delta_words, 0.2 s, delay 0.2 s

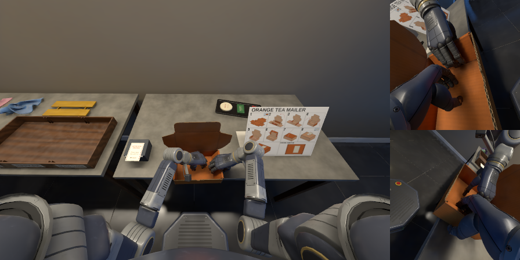R 133 701 268, -5 100 0, -100 -5 -3, 39, tips 15 27 125, 21 81 125, 4 82 126, -12 79 122, -28 90 109. L 19 709 291, 0 100 1, -93 0 -37, 31, tips 15 -24 124, 21 -70 125, 4 -70 125, -12 -71 121, -28 -72 109. Base. Head 0 52. Camera 1526, 0 78 62, 100 0 0

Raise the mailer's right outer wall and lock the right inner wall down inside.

R down 1 away 1 tipaway 0 close 5t500505500i500499500m500500500r500499500l500500500 L left 5 down 13 near 2 tipaway 0 open 8t497508501i500499500m501501500r500499500l500500500 B500500500
